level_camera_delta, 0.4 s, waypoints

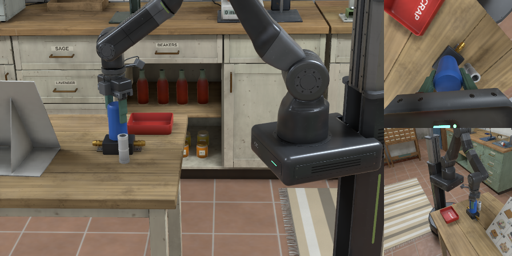R -233 687 1751, 0 100 0, 66 0 -75, 53. Camera 798, -1 38 92, 100 2 0

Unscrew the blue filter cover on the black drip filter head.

R502497502500396500490
